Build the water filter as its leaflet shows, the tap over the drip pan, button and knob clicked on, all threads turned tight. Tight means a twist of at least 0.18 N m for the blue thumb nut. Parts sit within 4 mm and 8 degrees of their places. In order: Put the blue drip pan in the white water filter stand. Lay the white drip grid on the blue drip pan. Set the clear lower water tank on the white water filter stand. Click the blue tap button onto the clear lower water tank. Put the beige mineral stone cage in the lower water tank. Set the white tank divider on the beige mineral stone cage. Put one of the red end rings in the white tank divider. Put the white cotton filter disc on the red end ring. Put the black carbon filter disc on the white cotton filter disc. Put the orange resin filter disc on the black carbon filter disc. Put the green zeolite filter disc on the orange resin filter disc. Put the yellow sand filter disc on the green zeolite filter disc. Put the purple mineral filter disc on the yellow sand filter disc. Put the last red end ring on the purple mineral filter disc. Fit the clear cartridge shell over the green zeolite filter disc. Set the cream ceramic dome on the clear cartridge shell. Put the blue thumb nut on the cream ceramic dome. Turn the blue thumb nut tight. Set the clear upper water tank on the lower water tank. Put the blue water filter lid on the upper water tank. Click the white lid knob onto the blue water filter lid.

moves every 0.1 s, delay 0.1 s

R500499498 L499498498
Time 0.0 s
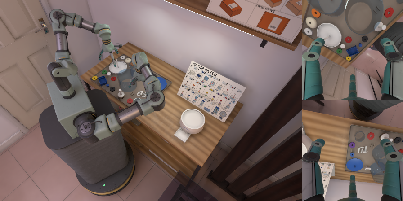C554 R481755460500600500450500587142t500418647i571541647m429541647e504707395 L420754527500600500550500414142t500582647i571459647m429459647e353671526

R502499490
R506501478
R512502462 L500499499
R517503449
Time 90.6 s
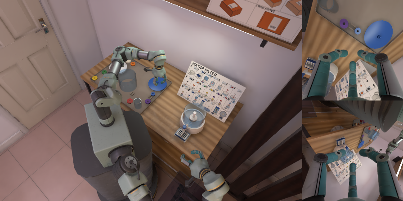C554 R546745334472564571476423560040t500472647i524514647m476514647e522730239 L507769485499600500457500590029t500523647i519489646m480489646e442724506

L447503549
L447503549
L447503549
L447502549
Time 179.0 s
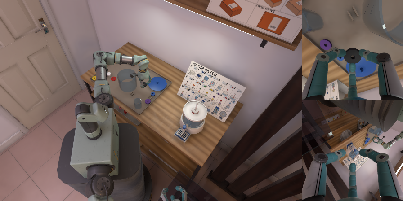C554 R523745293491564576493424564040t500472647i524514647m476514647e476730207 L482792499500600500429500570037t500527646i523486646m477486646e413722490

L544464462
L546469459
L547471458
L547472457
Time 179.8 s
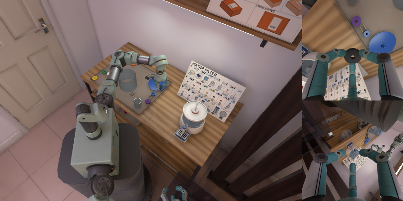C554 R523745293491564576493424564040t500472647i524514647m476514647e476730207 L513771473500600500429500570037t500527646i523486646m477486646e444723492

L547472458
L547472457
L547473458
L548473458
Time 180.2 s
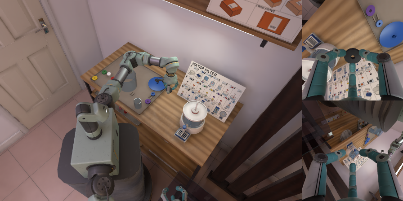C554 R523745293491564576493424564040t500472647i524514647m476514647e475729207 L530762459500600500428500570037t500527646i523486646m477486646e464719487

L548473458
L547473458
L547472458
L547472458
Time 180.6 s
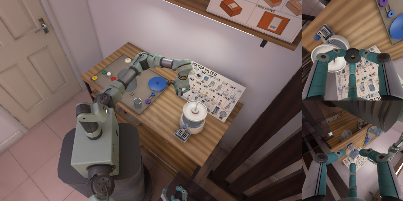C554 R523745293491564576493424564040t500472647i524514647m476514647e475729207 L546754445499600500428499570037t500527646i523486646m477486646e483714477

L547472458
L547473458
L541479462
L532492471
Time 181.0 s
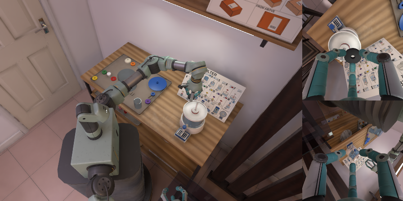C554 R523745293491564576493424564040t500472647i524514647m476514647e475729207 L562745431499600500429499570037t500527646i523486646m477486646e499707462

L519501482
L509504492
L502502498
hold
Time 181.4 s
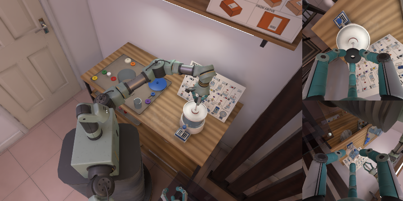C554 R523745293491564576493423564040t500472647i524514647m476514647e475729207 L569745425499600500428499570037t500527646i523486646m477486646e507704452

hold
hold
Lt500489496i488509495
hold
L498499502
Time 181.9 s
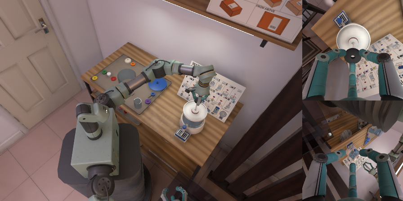C554 R523745293491564576493423564040t500472647i524514647m476514647e475729207 L570745425500600500429500570037t500527647i523486646m477486646e507705452

L498499503
hold
hold
hold
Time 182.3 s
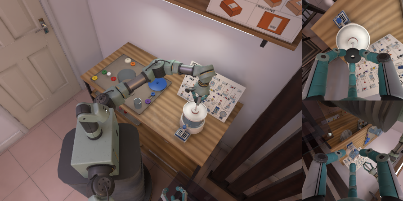C554 R523745293491564576493423564040t500472647i524514647m476514647e475729207 L569745425500600500429500570037t500527647i523487646m478486646e507705452

L500505502
L500510502
L500514502
L499515502
L499520502
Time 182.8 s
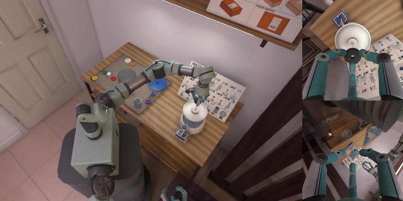C554 R523745293491564576493423564040t500472647i524514647m476514647e475729207 L570748425500600500429500570037t500527647i523487646m478486646e507707452

L498527501
L498534501
L498538500
L499538501
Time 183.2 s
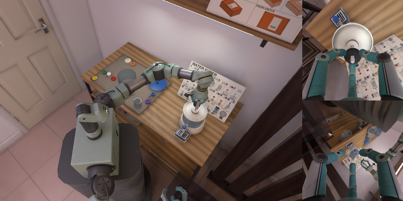C554 R523745293491564576493423564040t500472647i524514647m476514647e475729207 L570758426500600500429500570037t500527646i523487646m478486646e507712454

L499535501
L499527501i487508495m512509494
L498518500
L498510500t500491497i490506496m509507496
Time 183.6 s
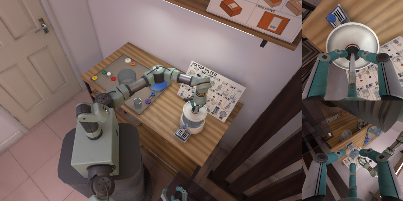C554 R523745293491564576493423564040t500472647i524514647m476514647e475729207 L570769426500600500429500570020t500519644i515491643m486491643e507720455

Lt500496499
Lt500497500i497501499m503501500
Lm504502500
Lt500498501i497502499
L499499501500500500500t500498501m504502499
Lt500498501i496502499
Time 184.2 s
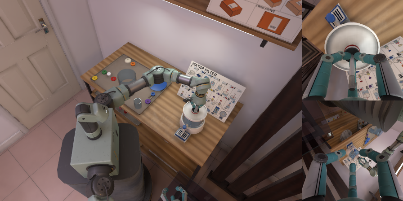C554 R523745293491564576493423564040t500472647i524514647m476514647e475729207 L570770426500600500429500570008t500513641i511494641m490495642e507721455

L499500501t500497500i495502499m504502498
Lt500497500m505502498
Li494503498
Lt500497499
Lt500499500i497501499m502501499
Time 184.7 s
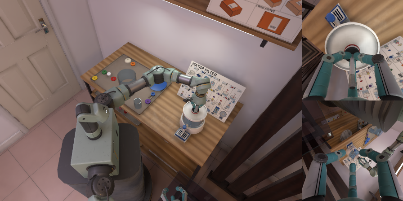C554 R523745293491564576493423564040t500472647i524514647m476514647e475729207 L570769426500600501429500570008t500511643i511494643m490495642e507721455

Lt500501500i500500499m500500499
Lt500502500i502499500m498499500
Lt500504500i503498500m497498500
Lt500505500i504498500m496498500
Lt500513502i510493502m490494502
Lt500523504i519488504m485491504
Lt500526504i522486504m482489504
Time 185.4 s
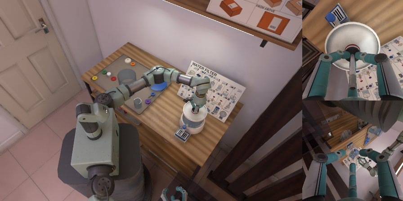C554 R523745293491564576493423564040t500472647i524514647m476514647e475729207 L570769426500600501429500570020t500518642i516491643m485492643e507721455

L498501501t500521503i521487503m483489503
Lt500504501i511493502m487492502
L499489501t500496501i499500501m497498501
L498472500i494504500m502501500
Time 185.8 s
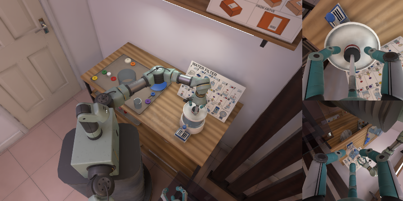C554 R523745293491564576493423564040t500472647i524514647m476514647e475729207 L570770426500600501429500570064t500539646i536479646m467481646e507722455

L496454503m503502500
L492441507500501500500
L481449520500503500500
L468471535500506500500
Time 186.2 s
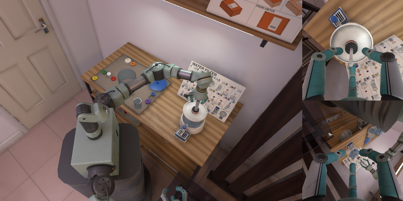C554 R523745293491564576493423564040t500472647i524514647m476514647e475729207 L569756427500600501429500570055t500535647i531482646m469482647e506714455

L457495548500508500500
L452509555500509500500
L451514556500509500500
L451515555500508501500
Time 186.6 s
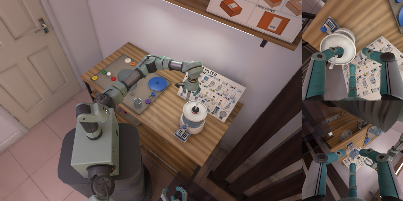C554 R523745293491564576493423564040t500472647i524514647m476514647e475729207 L556753442501600501435500576054t500535647i530482646m469482647e495710467

L451515554500508501500
L451514554500508501500
L451514554500509500500
L451514555500509500500
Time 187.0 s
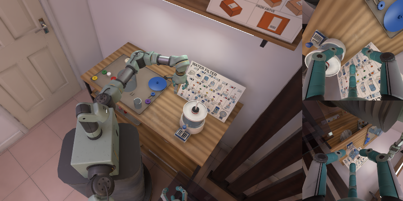C554 R523745293491564576493423564040t500472647i524514647m476514647e475729207 L540758460500600501443500582054t500535647i530483646m469482647e477714481

L451515555500509500500
L451515555500509501500
L452514554500509500500
L452514554500509500500
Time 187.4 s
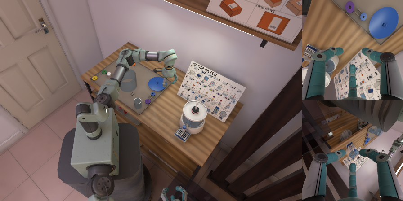C554 R523745293491564576493423564040t500472647i524514647m476514647e475729207 L524763478500600500452500588054t500535647i530483646m469482647e457717489

L452514554500508500500
L451515554500508501500
L451514554500508501500
L451514554500509500500
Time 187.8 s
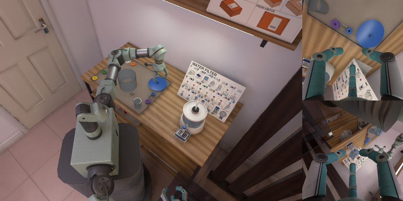C554 R523745293491564576493423564040t500472647i524514647m476514647e475729207 L508769496500600500461500592054t500535647i530483646m469482647e440720492

L451514554500509500500
L451514554501509500500
L451514554501509500500
L452514554501509500500
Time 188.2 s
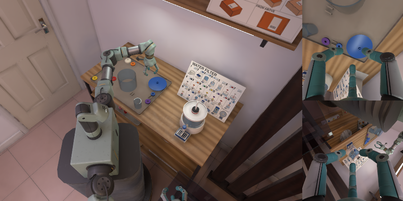C554 R523745293491564576493424564040t500472647i524514647m476514647e475729207 L492774514500600499470501596054t500535647i530483646m469482647e426722492

L452514554501509500500
L452514553500508500500
L451516553501508500500
L452519552501508500500
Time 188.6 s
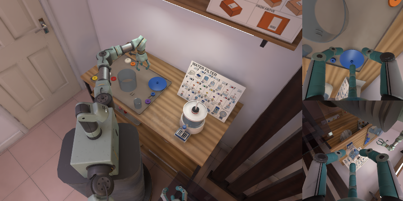C554 R523745293491564576493424564040t500472647i524514647m476514647e476729207 L476779532500600499480501598054t500535647i530483646m469482647e419722491

L457521547501508500500
L465522538501506500500
L477516525501504500500
L488509513
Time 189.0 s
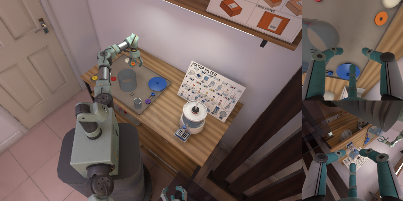C554 R523745293491564576493424564040t500472647i524514647m476514647e476729207 L462787547500600499488501599054t500535647i530483646m469482647e420722491

hold
hold
hold
hold
hold
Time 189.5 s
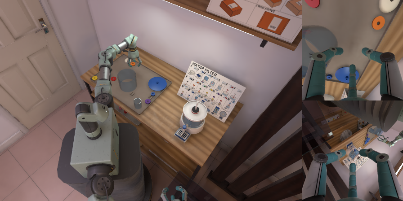C554 R523745293491564576493424564040t500472647i524514647m476514647e476729207 L460788550500600500489500599054t500535647i530483646m469482647e421723492

L499498498
L500498497
hold
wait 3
B499505500
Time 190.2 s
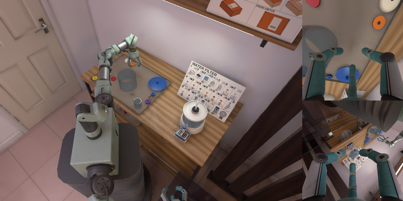C554 R523745293491564576493424564040t500472647i524514647m476514647e476729207 L460788549500600500489500599054t500535647i530483646m469482647e420723492

B497516500
B495532500
B493545500
B492553500
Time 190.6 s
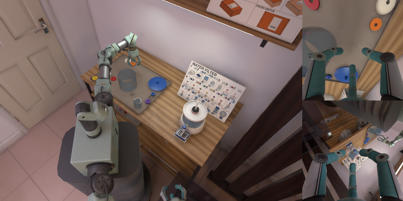C554 R522746297491564577493423563040t500472647i524514647m476514647e474729213 L459787553500600501489499599054t500535647i530483646m469482647e419723497

B492554499
B493549499
L500496496500501500500 B494538500
B497522500
